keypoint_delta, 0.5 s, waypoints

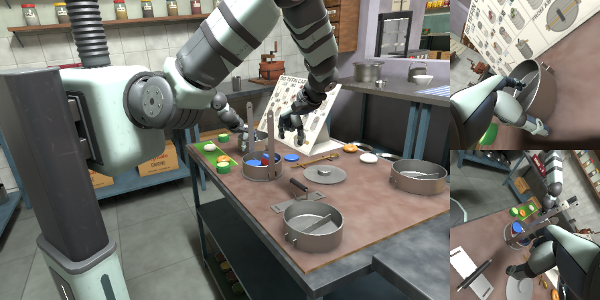R 163 291 769, 0 100 0, -52 0 86, 38, tips 12 4 104, 13 73 105, 6 36 62, -8 34 55. L 67 453 1167, 9 99 11, -60 14 -79, 81, tips 13 11 103, 19 -89 104, 5 -89 105, -8 -34 55. Base. Camera 1268, -3 37 93, 100 9 0

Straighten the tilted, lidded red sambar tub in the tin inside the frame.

R500500500503500495498500503t500500500i500500500m500500500r500500500 L500503500503500504498501497t500495501i501505501m500505500r500500500 B500500500
